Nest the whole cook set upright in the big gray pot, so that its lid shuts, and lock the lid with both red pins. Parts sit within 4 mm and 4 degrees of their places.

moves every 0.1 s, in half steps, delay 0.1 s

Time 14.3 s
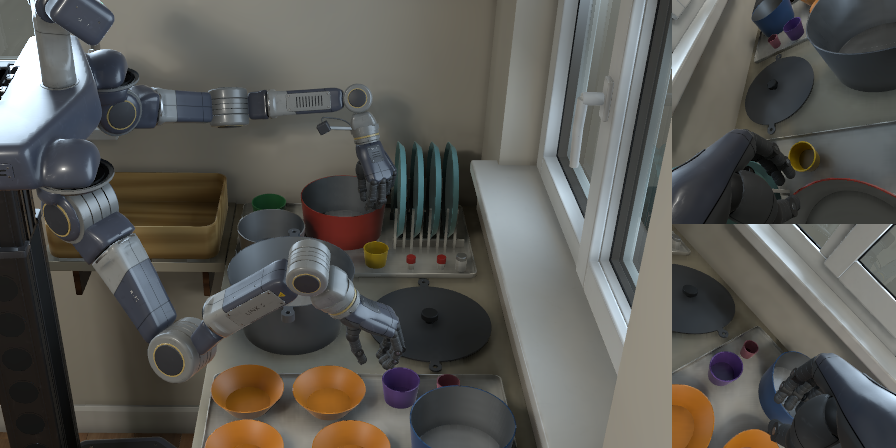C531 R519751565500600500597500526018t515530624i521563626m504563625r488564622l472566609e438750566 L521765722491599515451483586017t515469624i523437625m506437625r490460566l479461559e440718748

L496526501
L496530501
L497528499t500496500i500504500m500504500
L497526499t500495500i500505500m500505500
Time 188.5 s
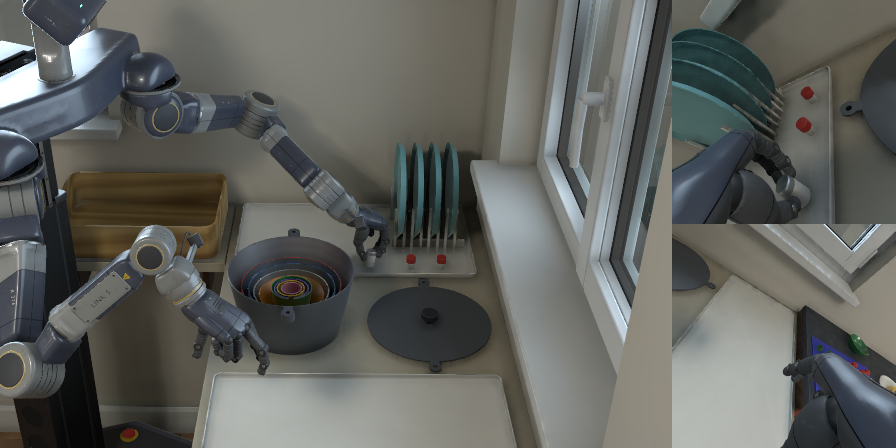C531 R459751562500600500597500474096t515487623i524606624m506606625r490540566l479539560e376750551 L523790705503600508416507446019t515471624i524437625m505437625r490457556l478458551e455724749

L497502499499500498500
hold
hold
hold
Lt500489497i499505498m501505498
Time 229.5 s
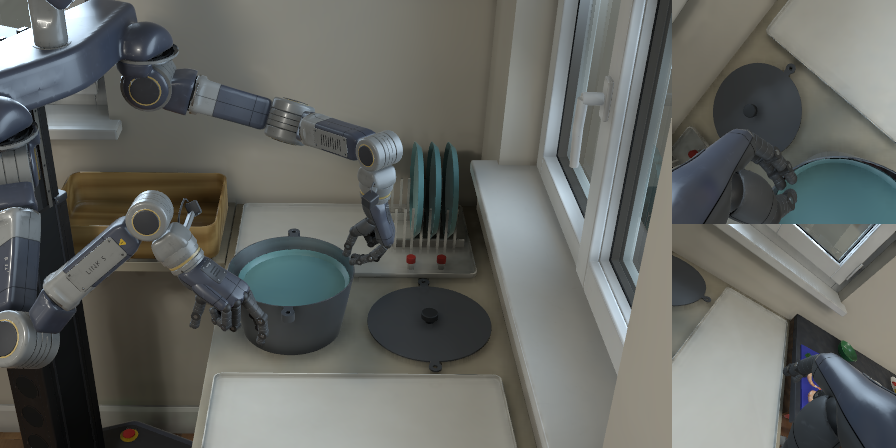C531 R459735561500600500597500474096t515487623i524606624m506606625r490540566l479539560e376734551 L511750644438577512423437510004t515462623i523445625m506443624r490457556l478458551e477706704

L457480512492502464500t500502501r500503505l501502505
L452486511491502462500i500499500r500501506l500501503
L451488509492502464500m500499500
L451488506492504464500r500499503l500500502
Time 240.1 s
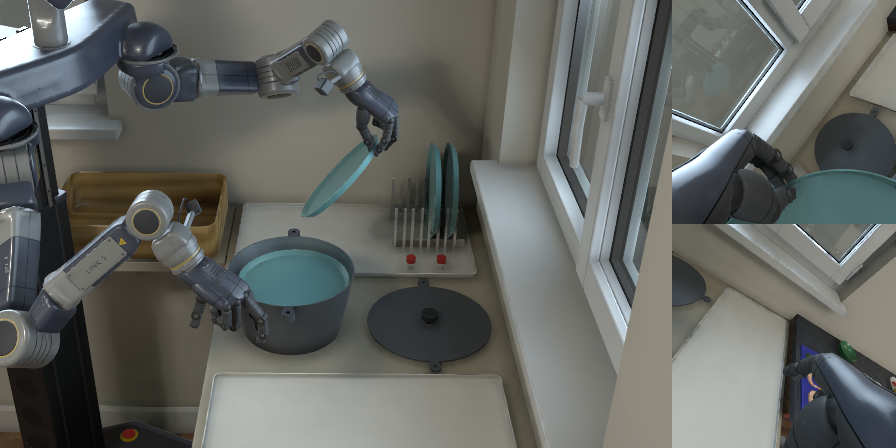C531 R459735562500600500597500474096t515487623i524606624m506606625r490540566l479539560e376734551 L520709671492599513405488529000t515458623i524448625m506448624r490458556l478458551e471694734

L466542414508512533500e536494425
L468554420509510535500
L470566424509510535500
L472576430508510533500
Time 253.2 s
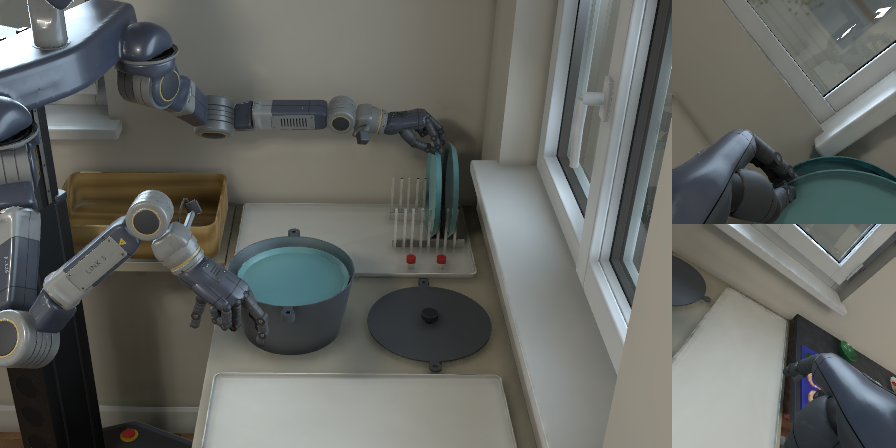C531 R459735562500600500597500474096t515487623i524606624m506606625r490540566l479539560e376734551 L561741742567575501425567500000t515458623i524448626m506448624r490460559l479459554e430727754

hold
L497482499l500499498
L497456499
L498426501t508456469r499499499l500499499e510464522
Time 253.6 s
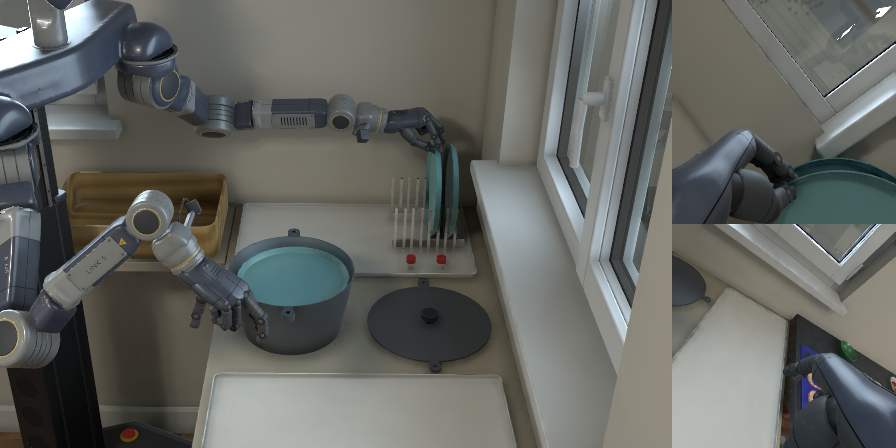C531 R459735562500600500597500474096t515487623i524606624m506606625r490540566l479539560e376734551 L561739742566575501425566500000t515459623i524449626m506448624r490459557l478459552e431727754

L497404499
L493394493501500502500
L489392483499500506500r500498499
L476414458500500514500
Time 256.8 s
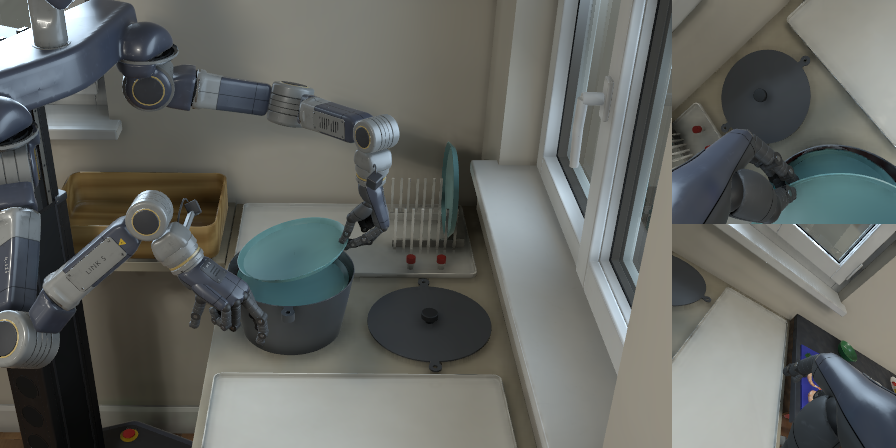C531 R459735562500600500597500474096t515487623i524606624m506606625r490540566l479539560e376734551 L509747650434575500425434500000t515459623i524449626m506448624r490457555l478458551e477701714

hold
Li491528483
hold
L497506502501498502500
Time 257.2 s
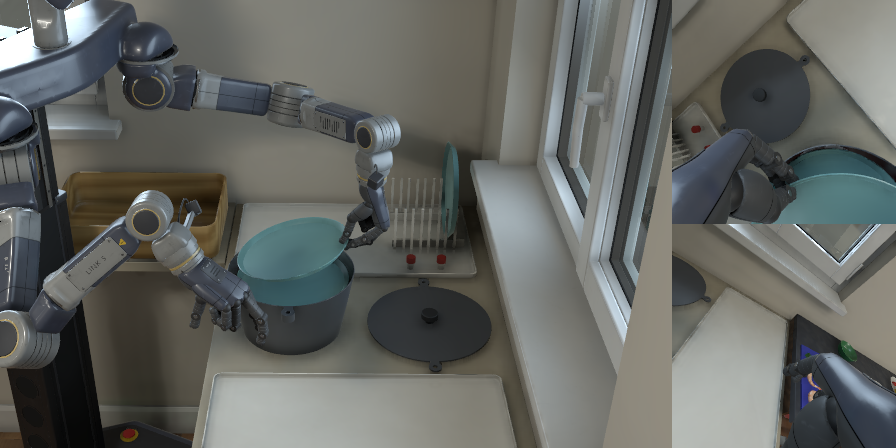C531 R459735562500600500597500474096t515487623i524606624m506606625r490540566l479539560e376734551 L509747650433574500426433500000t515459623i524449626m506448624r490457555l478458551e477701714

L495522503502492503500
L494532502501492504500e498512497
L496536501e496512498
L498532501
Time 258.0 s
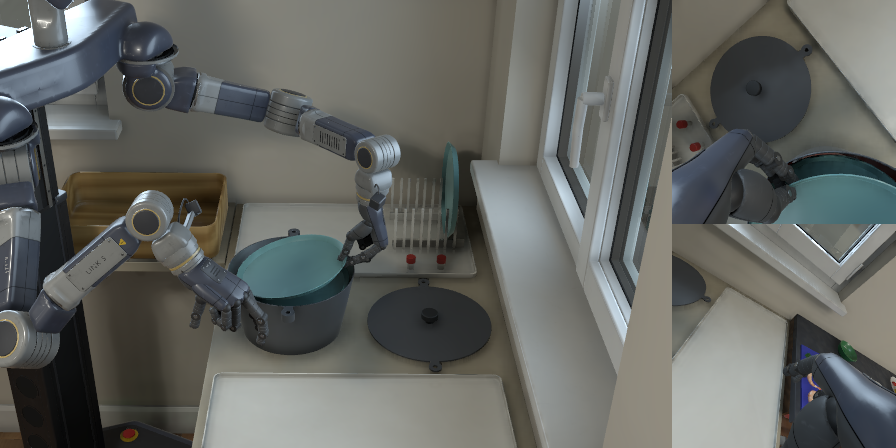C531 R459735562500600500597500474096t515487623i524606624m506606625r490540566l479539560e376734551 L508758650432573497427432497000t515459623i524449626m506448624r490457555l478458551e476705714

hold
hold
hold
L497498502500500500500t505468483i494519490m499514491
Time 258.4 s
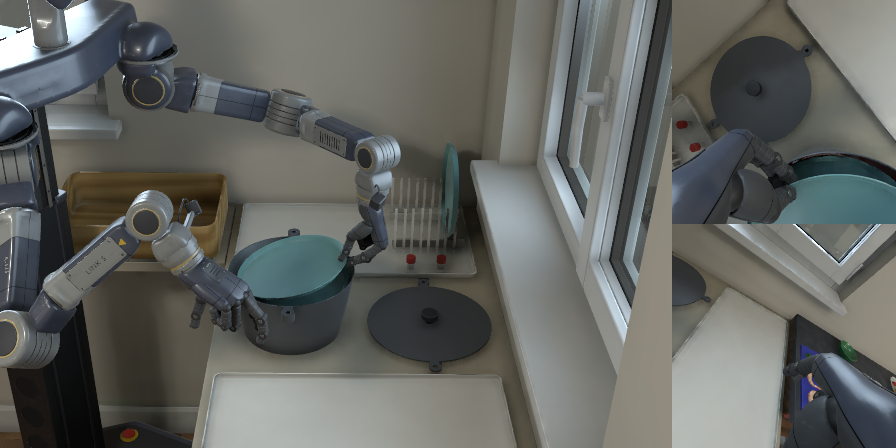C531 R459735562500600500597500474096t515487623i524606624m506606625r490540566l479539560e376734551 L508758650432573497427432497000t515459623i524449626m506448624r490457555l478458551e476705714

Lt501492497i499505498m500504498
Lt500501500i500499500m501499500
Lt500502500i500498500m501498500
L497498499t500502500i500497500m500497500
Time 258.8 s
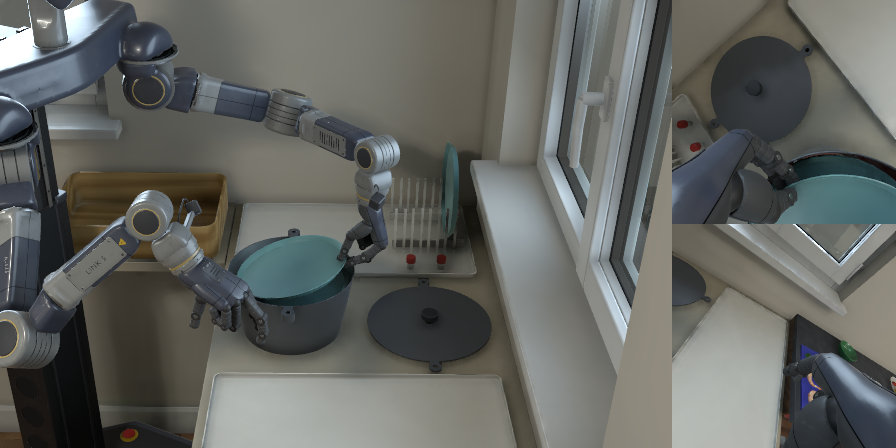C531 R459735562500600500597500474096t515487623i524606624m506606625r490540566l479539560e376734551 L508758650432573497427432497000t515462624i525447626m507446624r490457555l478458551e476706714

Lt500502500i500497500m500497500
Li499497500
Lt500500499i499498499m500499499
hold
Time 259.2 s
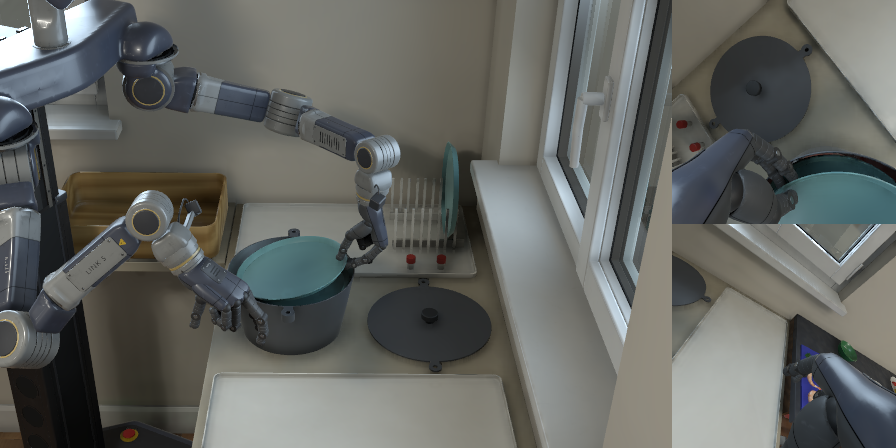C531 R459735562500600500597500474096t515487623i524606624m506606625r490540566l479539560e376734551 L508758650432573497427432497005t515463624i524443626m507443625r490457555l478458551e476705714

Li500501500
hold
hold
L498498501t500500501m499501500
L503498501
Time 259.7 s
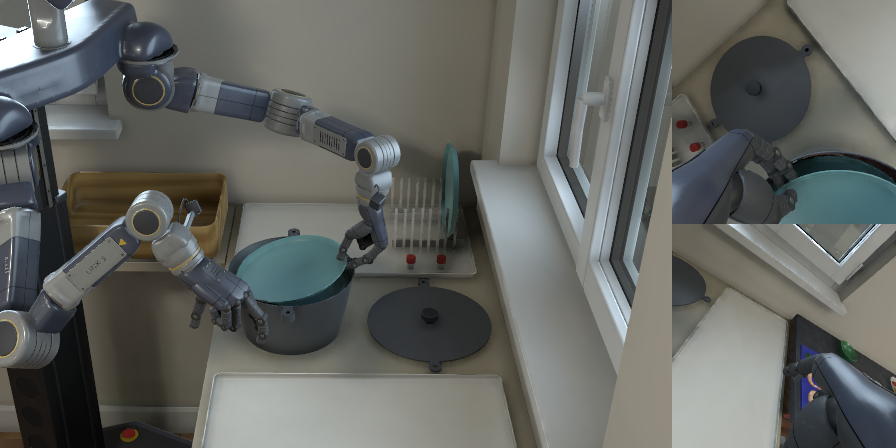C531 R459735562500600500597500474096t515487623i524606624m506606625r490540566l479539560e376734551 L508758650432573497427432497005t515463623i524443626m506443624r490457555l478458551e476705714

L507496500m500501500
L510494500i500502499
L513486501
L516472502
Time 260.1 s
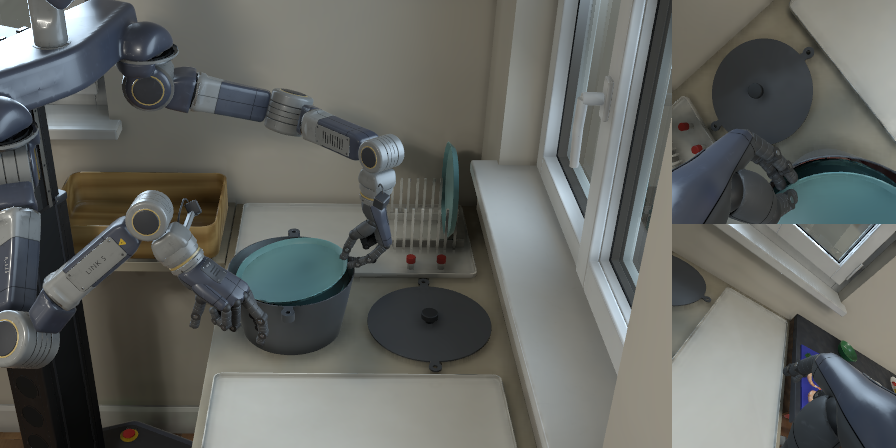C531 R459735562500600500597500474096t515487623i524606624m506606625r490540566l479539560e376734551 L511756650432573498427432497004t515463624i524445625m506443624r490457555l478458551e477704712

L510462500499500496500t500501500i500497500r500502504l501502502
L496462501500500486500m500499501l500501502
L482466502501500477500t500502500r500502507l500502505
L468476502501502470500m500499501r500500504l500500504e492494542
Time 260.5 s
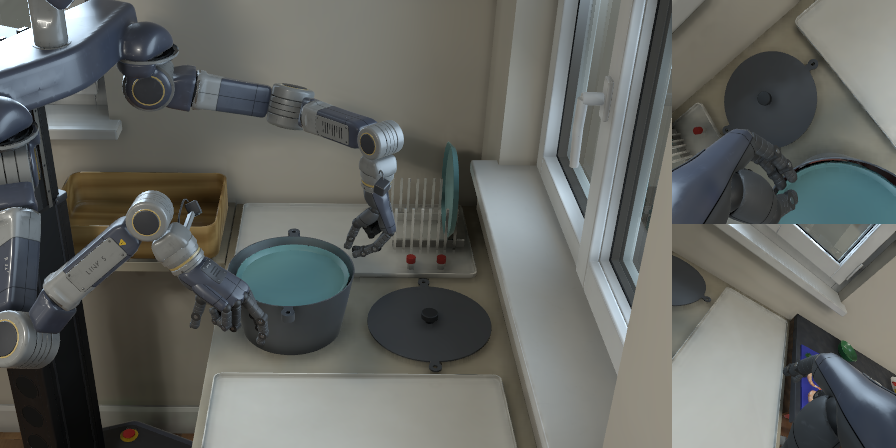C531 R459735561500600500597500474096t515487623i524606624m506606625r490540566l479539560e376734551 L511749650439579498421439497007t515464624i524442625m506443625r490459560l478460554e477702715

L460484501501502466500r500500504l500501502
L455490501501502466500m500499500l500500502
L456490499501502466500r500500502
L456490499501504466500r500500502l501500502
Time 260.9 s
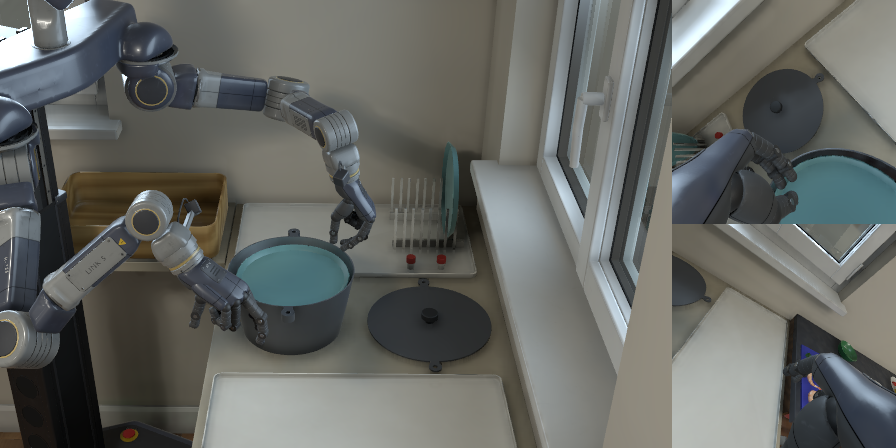C531 R459735562500600500597500474096t515487623i524606624m506606625r490540566l479539560e376734551 L503747650462592499408462498008t515465624i524442625m506442625r490459564l478460557e474702724

L457490500500504468500
L460492501501502470500r500501501l501500501e496496515
L464494500501502473500t500505500i500495500m500495500l500500501
L471494500500502478500
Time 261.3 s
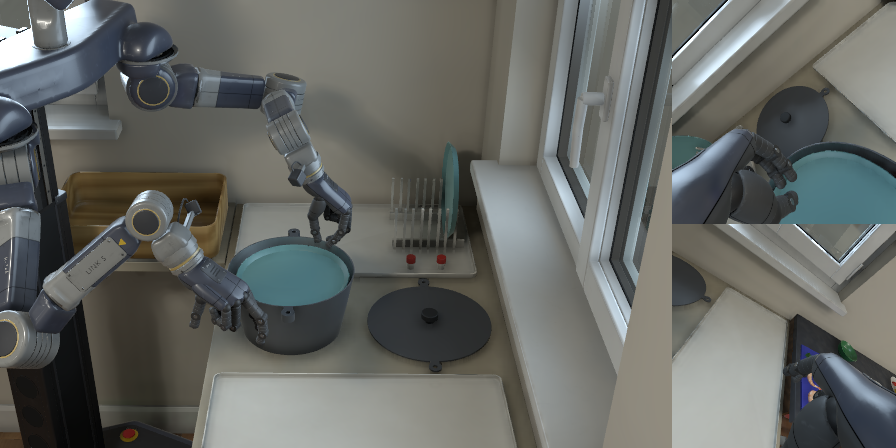C531 R459735562500600500597500474096t515487623i524606624m506606625r490540566l479539560e376734551 L496745650485599500401485500010t515466624i524441625m506440625r490460566l479460559e473702728

L481496501500502486500
L490498500
hold
hold
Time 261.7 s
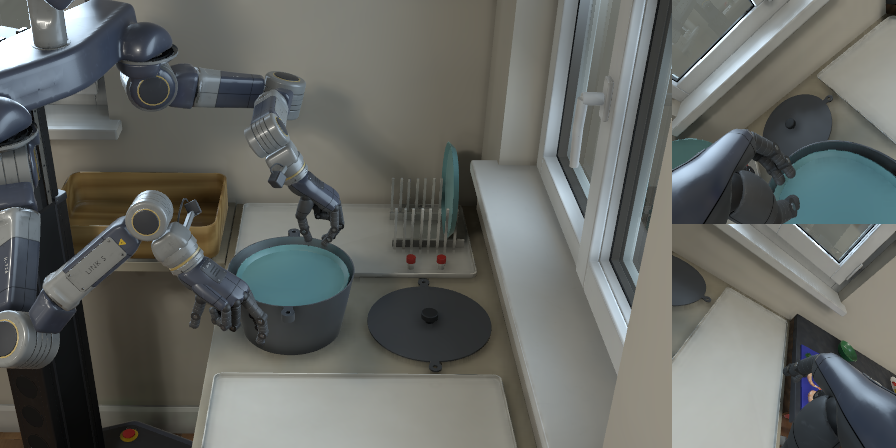C531 R459735562500600500597500474096t515487623i524606624m506606625r490540566l479539560e376734551 L494745650491600500400491500018t515469624i524437625m506437625r490460566l478460559e472702728

hold
hold
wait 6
Le491534494
Le481566486
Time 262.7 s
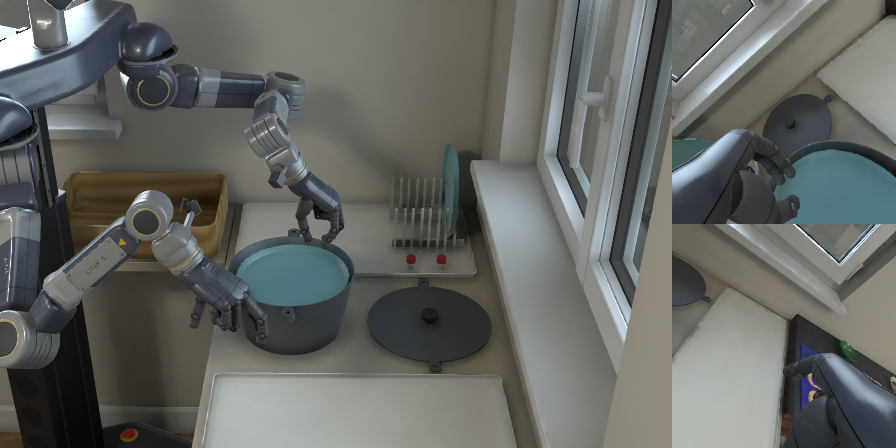C531 R459735562500600500597500474096t515487623i524606624m506606625r490540566l479539560e376734551 L494745650491600500400491500018t515469624i524437625m506437625r490460566l478460559e472705728

Le477576480
Le474572476
Le473568470
Le471564469
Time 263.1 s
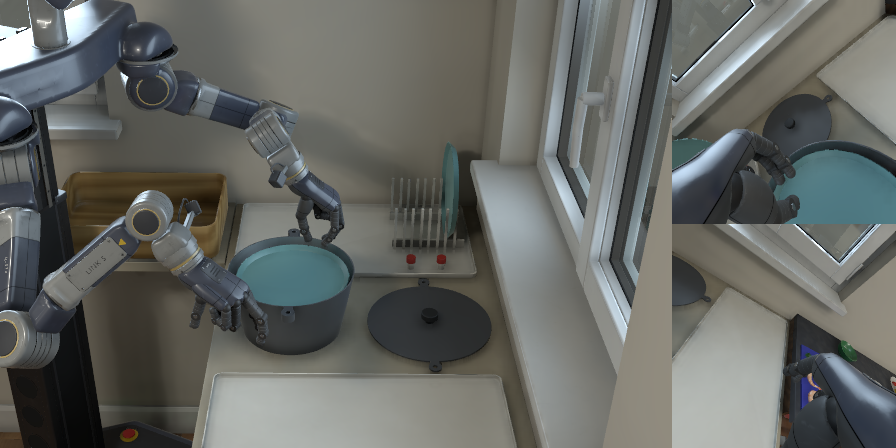C531 R459735562500600500597500474096t515487623i524606624m506606625r490540566l479539560e376734551 L494745650491600500400491500018t515469624i524437625m506436625r490460566l478460559e466721723

Le470560467
Le471548469
hold
hold
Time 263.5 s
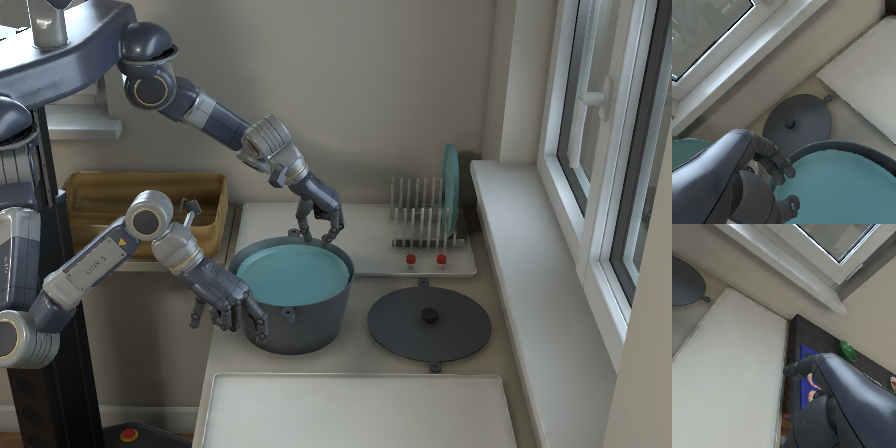C531 R459735561500600500597500474096t515487623i524606624m506606625r490540566l479539560e376734551 L494745650491600500400491501018t515469624i524437625m506436625r490460566l478460559e461730717

hold
hold
L515496522501500494500
L531492546501500487500
L545490563500500483500
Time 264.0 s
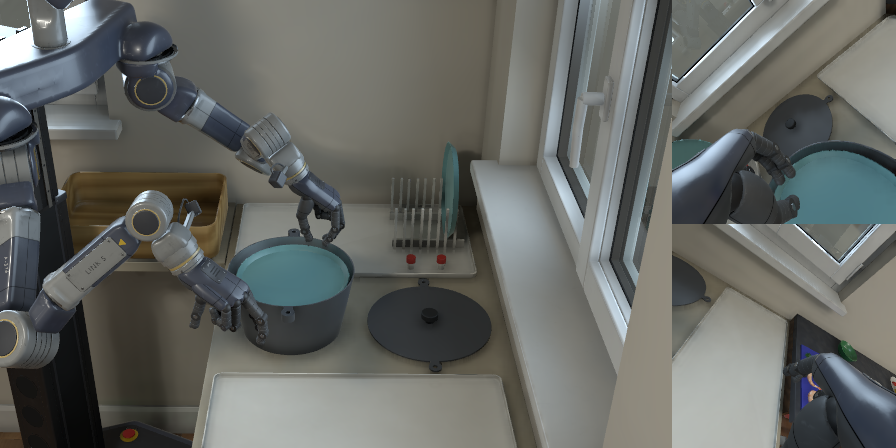C531 R459735561500600500597500474096t515487623i524606624m506606625r490540566l479539560e376734551 L495745651492600501400492500018t515469624i524437625m506437625r490460566l478460559e460730718

L553490575504502481500
L558490582505502479500
L561488582504502478500e460500559
L559488581501502477500e459498554
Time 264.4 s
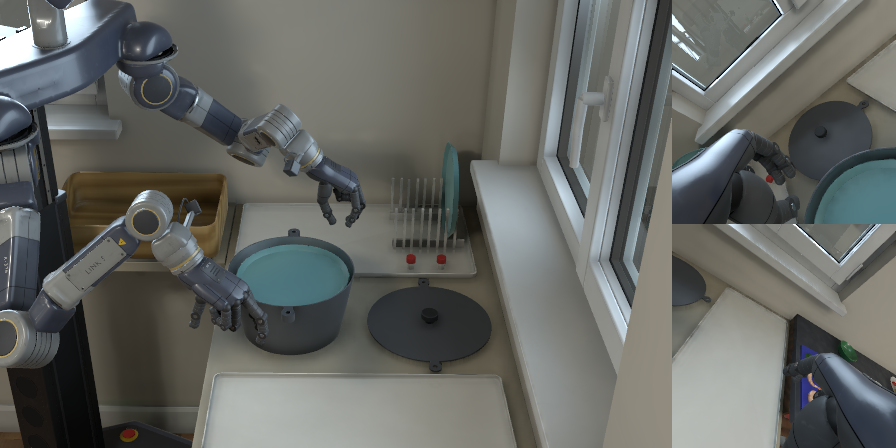C531 R459735562500600500597500474096t515487623i524606624m506606625r490540566l479539560e376734551 L509742669508600503400508502018t515469624i524437625m506436625r490460566l478460559e451731733

L561488582501500477500e458500548
L561490582504500478500e456502539
L561490582504502478500e459502533
L559490581504502478500e461502529
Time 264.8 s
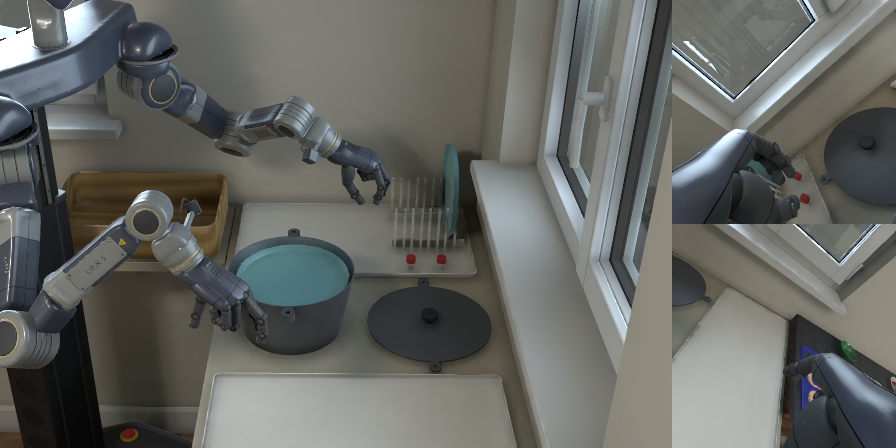C531 R459735562500600500597500474096t515487623i524606624m506606625r490540566l479539560e376734551 L524740687525597505403524503018t515469624i524437625m506436625r490460566l478460559e441731743

L559488581503500476500e466500525
L559488581503500476500e470498520
L561490582504502478500e475496517
L561490582504502478500e481494515
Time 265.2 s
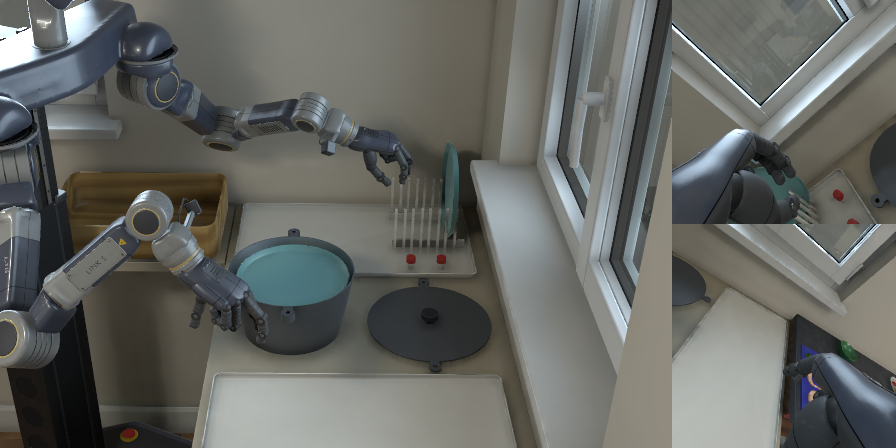C531 R459735562500600500597500474096t515487623i524606624m506606625r490540566l479539560e376734551 L538738705540591508408540505018t515469624i524437625m506436625r490460566l478460559e435731748

L559490581501502477500e488492515
L561490579501502477500e495490513
L561488579503502476500e502486511
L555490574504500478500e507484510
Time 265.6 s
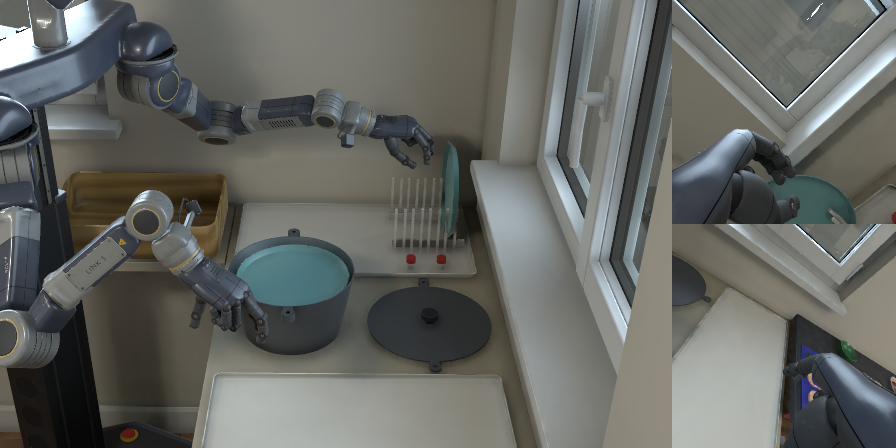C531 R459735562500600500597500474096t515487623i524606624m506606625r490540566l479539560e376734551 L553736723555583509416554507018t515469624i524437625m506436625r490460566l478460559e433728751

L549490566502500482500e511482509
L539492551502502484500e514484507
L527492537501500487500
L512496518
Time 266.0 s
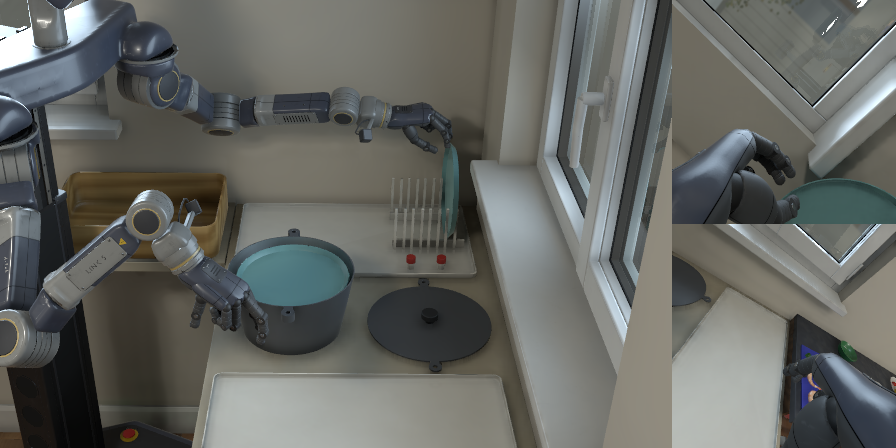C531 R459735562500600500597500474096t515487623i524606624m506606625r490540566l479539560e376734551 L564734736565576510424564509018t515469624i524437625m506436625r490460566l478460559e436724753

L501496504501500497500
hold
hold
hold
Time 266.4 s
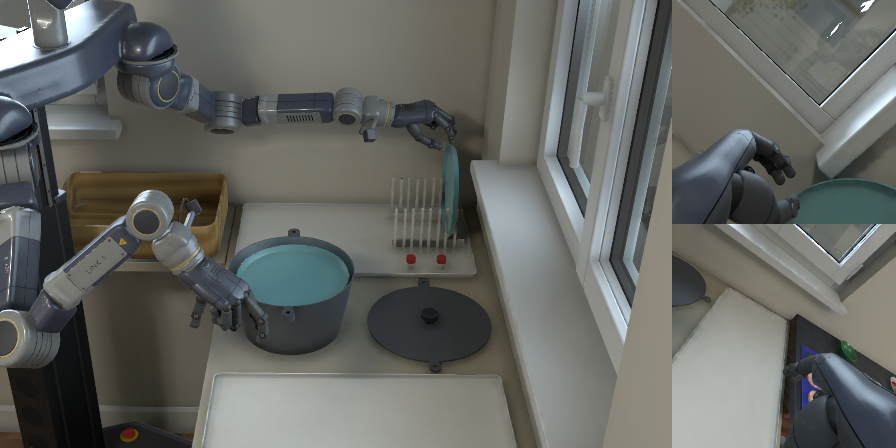C531 R459735562500600500597500474096t515487623i524606624m506606625r490540566l479539560e376734551 L565734738566574510425566509018t515469624i524437625m506436625r490460566l478460559e436724753

hold
hold
L498498497
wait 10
L507508503
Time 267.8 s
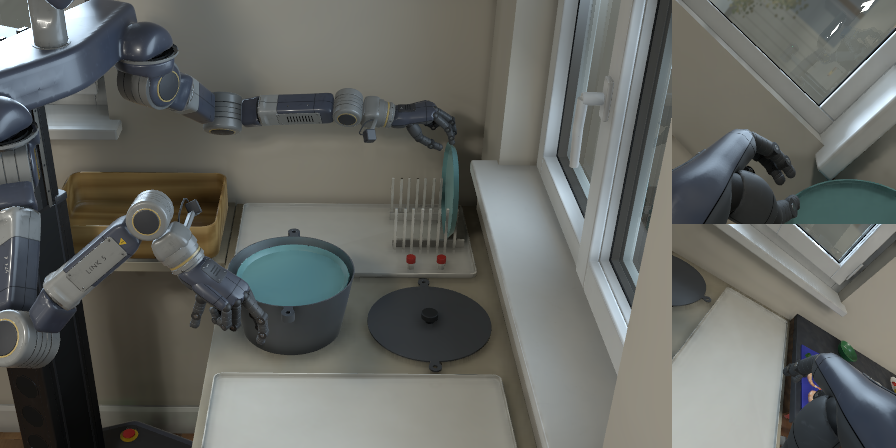C531 R459735562500600500597500474096t515487623i524606624m506606625r490540566l479539560e376734551 L565734737566574510425566509018t515469624i524437625m506436625r490460566l478460559e436725753

L517520503
L520522501
L517520500t500497500i500504500m500504500
L514518503t500496501i500505500
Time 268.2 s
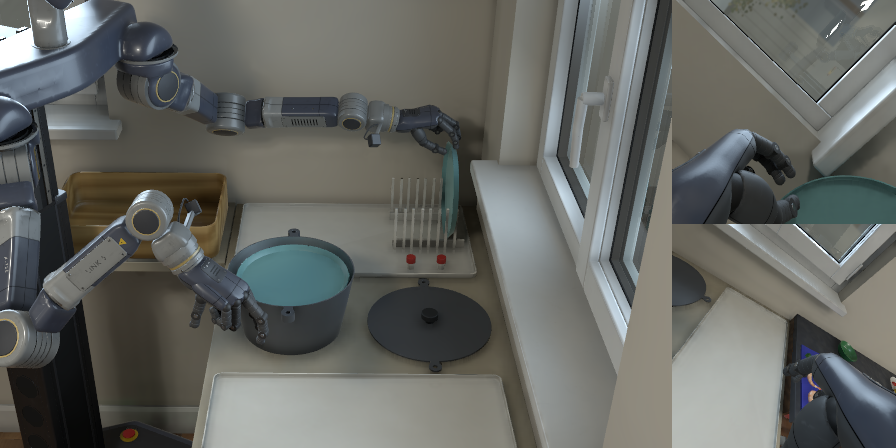C531 R459735562500600500597500474096t515487623i524606624m506606625r490540566l479539560e376734551 L569738738566574510425565509018t515469624i524437625m506437625r490460566l478460559e439725751

L512516504i500505500m500505500
L507508503t500496500i500505500m500505500
Lt500495500i500505500m500505500
L497498499t500495500i499505500m500505500
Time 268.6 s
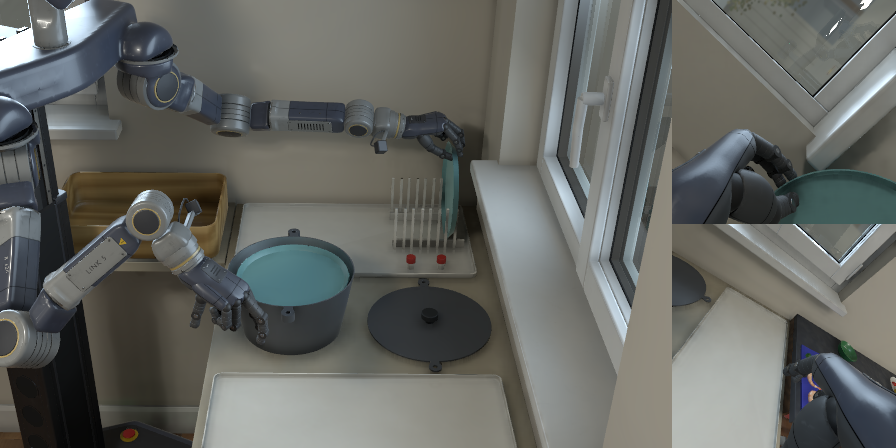C531 R459735562500600500597500474096t515487623i524606624m506606625r490540566l479539560e376734551 L571741739566574510425566509007t515465624i524444625m506443625r490460566l478460559e441724750

Lt500495500i499505500m500505500
Lt501491497i499505498m500504498
Lt504472486i497514493m499512492r500500498l501500498
Lt507457472i494522487m498520486r500500497
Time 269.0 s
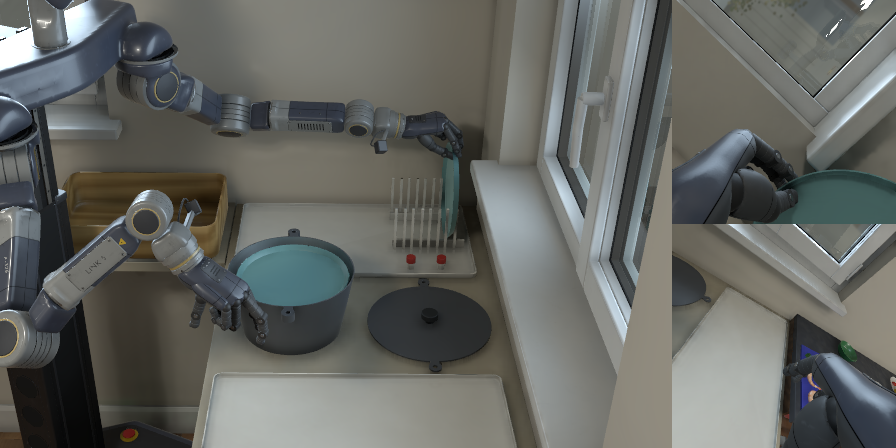C531 R459735562500600500597500474096t515487623i524606624m506606625r490540566l479539560e376734551 L571741739566574510425566509000t515461625i524447626m507447625r490460566l478460559e441724750

Lt508455468i493525486m497522485r500500497l501500497
Lt507456469m497523485r500500497
Li493525486r500500497l500500498
Lt508457470r500500497l500500498
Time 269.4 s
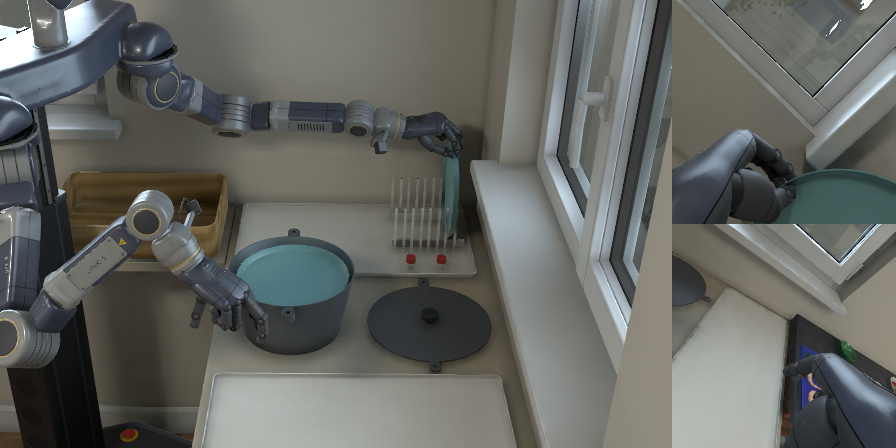C531 R459735562500600500597500474096t515487623i524606624m506606625r490540566l479539560e376734551 L571741739566574510425566509000t515458623i524447625m506447624r490460562l479460556e441725750

Lr500500497l500499498
hold
Lr500499497l500499498
hold
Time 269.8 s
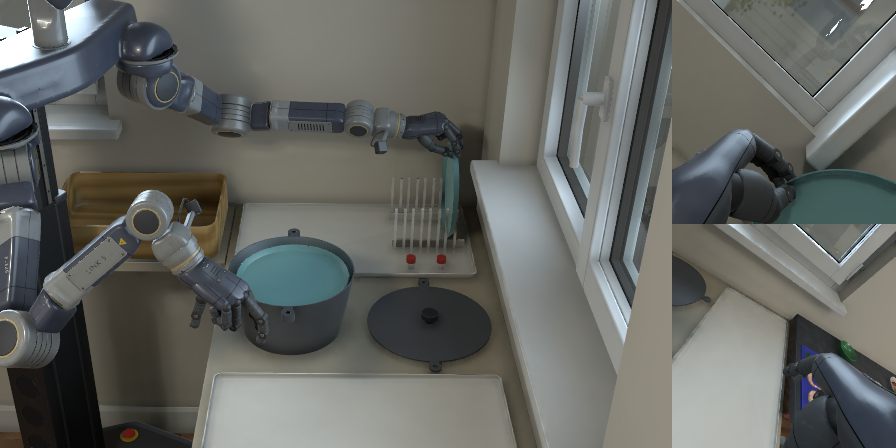C531 R459735562500600500597500474096t515487623i524606624m506606625r490540566l479539560e376734551 L571741739566574510425566509000t515458623i524447625m506447624r490460558l479459553e441725750

L497486499
L497464499r499499499l500499498
L497438499
L496416498
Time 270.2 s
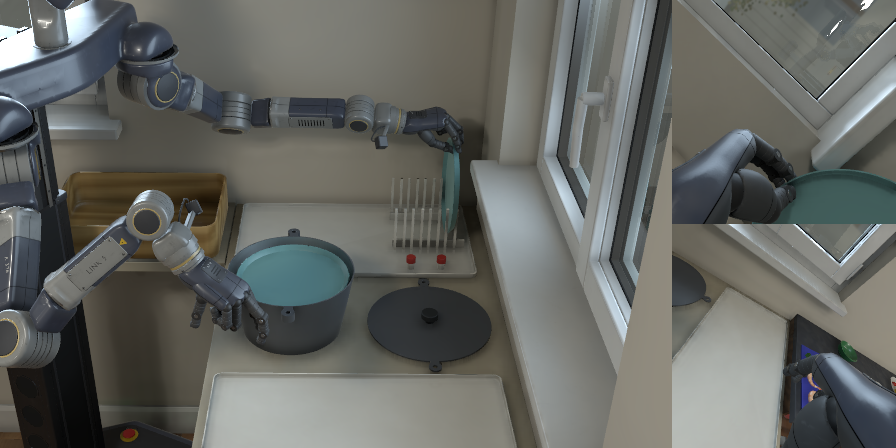C531 R459735562500600500597500474096t515487623i524606624m506606625r490540566l479539560e376734551 L571735739566574510425565509000t515458623i524448625m506448624r490459557l478458551e441721752

L495402496r500498499
L493394493501500502500e515432529
L483406475501500509500
L463436445502500521500
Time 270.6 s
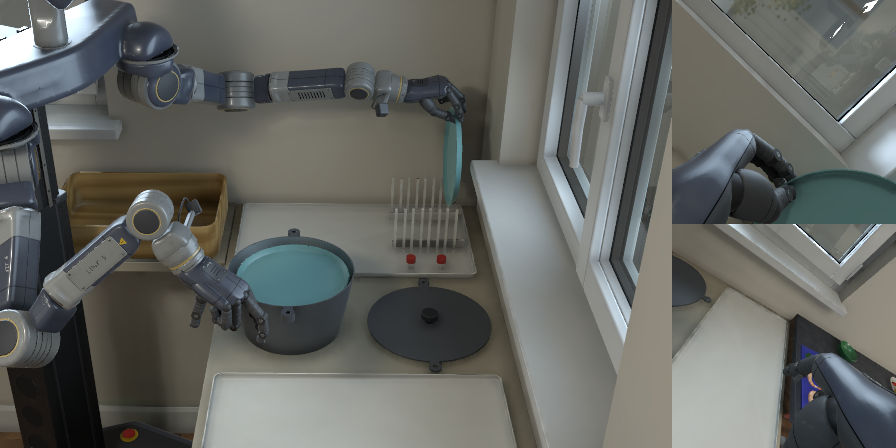C531 R459735562500600500597500474096t515487623i524606624m506606625r490540566l479539560e376734551 L570714737564576511423563509000t515458623i524448625m506448624r490457556l478458551e444708758

L449460421500502529500e522448507
L443472413501502533500e527446501
L442478411501500533500e533450492
L442484411499500534500e540448485
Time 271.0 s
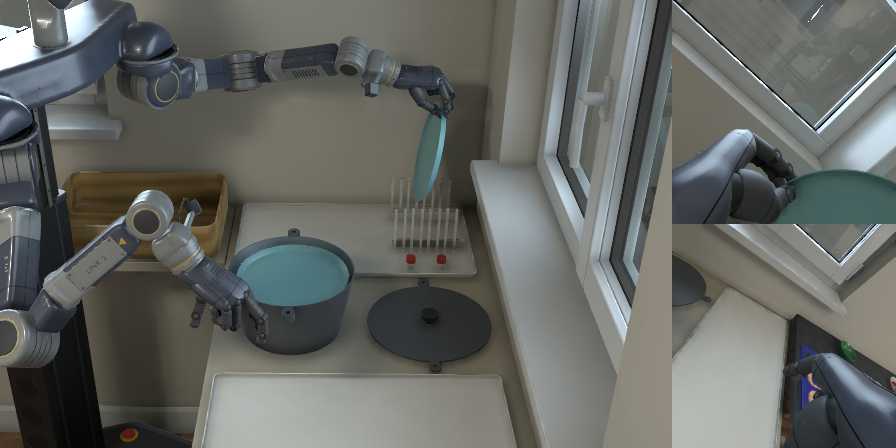C531 R459735562500600500597500474096t515487623i524606624m506606625r490540566l479539560e376734551 L558708719545589511411544510000t515458623i524448625m506448624r490457556l478458551e449698758

L443488413499502534500e545450477
L443490413500502536500e546450471
L445492412502502535500e551456461
L444496410501500533500e548462457
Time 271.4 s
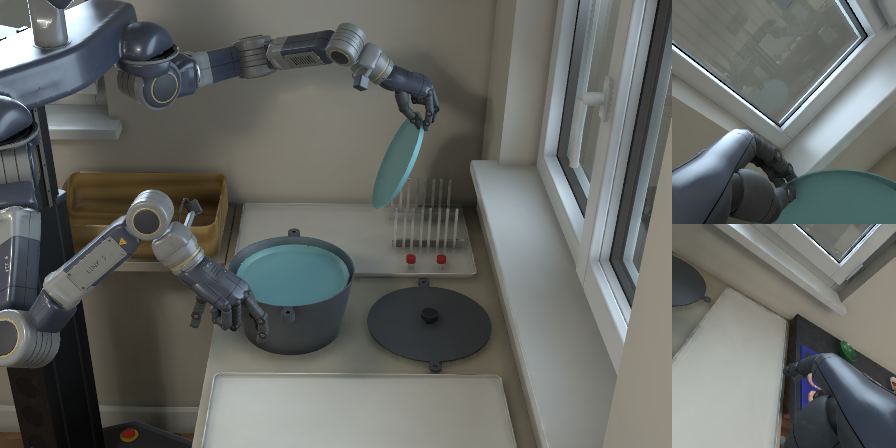C531 R459735562500600500597500474096t515487623i524606624m506606625r490540566l479539560e376734551 L545707700521597510403519511000t515458623i524448625m506448624r490457556l478458551e458688753

L442498411499500534500e550466449
L443502413500502536500e549468445
L444508414500502536500e548476439
Re501498502 L446518416500500536500e544486436
